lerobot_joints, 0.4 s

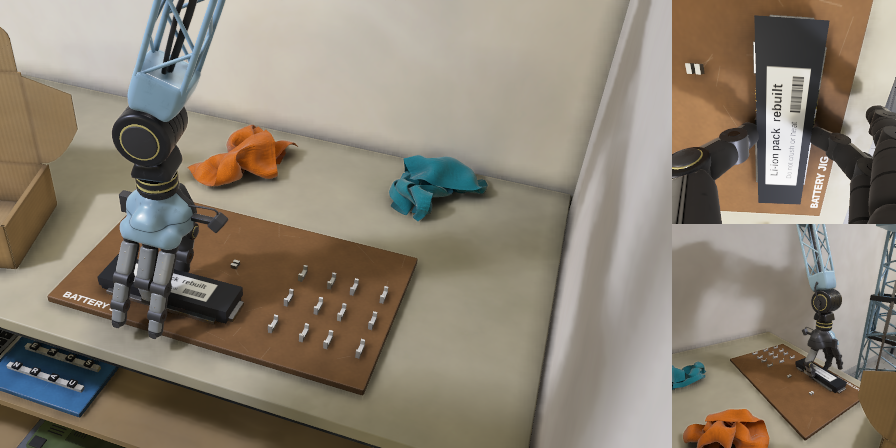R joints 30 88 18 102 -120 21 -81, 540 -87 45, 1 1 -100, -99 11 -1, 54, tips 0 -40 175, 30 98 175, 0 38 177, -30 99 175. Torso joints 925. Camera -275 -498 839, 78 14 -61, 21 -98 4
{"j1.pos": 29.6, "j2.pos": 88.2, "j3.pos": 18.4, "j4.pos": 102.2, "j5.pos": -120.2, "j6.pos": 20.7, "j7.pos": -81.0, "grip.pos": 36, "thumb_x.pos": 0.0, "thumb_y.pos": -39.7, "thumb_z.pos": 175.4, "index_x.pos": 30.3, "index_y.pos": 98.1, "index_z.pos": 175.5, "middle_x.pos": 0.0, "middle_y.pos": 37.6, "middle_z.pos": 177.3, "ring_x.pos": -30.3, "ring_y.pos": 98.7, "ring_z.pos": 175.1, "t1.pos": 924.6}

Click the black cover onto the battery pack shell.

{"j1.pos": 29.3, "j2.pos": 89.2, "j3.pos": 18.2, "j4.pos": 101.1, "j5.pos": -120.2, "j6.pos": 20.5, "j7.pos": -81.1, "grip.pos": 26, "thumb_x.pos": 0.0, "thumb_y.pos": -20.8, "thumb_z.pos": 170.6, "index_x.pos": 30.3, "index_y.pos": 98.0, "index_z.pos": 175.5, "middle_x.pos": 0.0, "middle_y.pos": 7.6, "middle_z.pos": 169.4, "ring_x.pos": -30.3, "ring_y.pos": 98.6, "ring_z.pos": 175.2, "t1.pos": 924.1}
